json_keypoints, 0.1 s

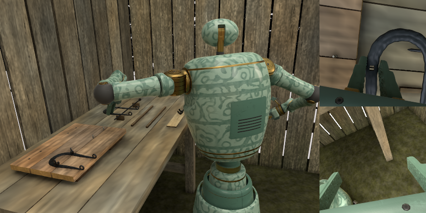R 338 -475 728, 57 62 -54, 68 -72 -13, 110. L 417 495 923, 26 25 -93, 69 -72 0, 21. Base. Camera -999 704 1448, 89 -31 -34, -35 -94 -5
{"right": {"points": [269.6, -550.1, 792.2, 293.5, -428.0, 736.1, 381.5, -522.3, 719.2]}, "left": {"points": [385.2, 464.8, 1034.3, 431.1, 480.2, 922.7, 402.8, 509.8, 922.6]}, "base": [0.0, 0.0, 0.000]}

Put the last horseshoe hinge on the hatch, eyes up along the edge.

{"right": {"points": [269.7, -550.3, 792.1, 293.6, -428.3, 735.9, 381.5, -522.5, 719.0]}, "left": {"points": [346.9, 503.2, 1029.0, 385.5, 526.3, 917.3, 371.7, 540.7, 917.3]}}
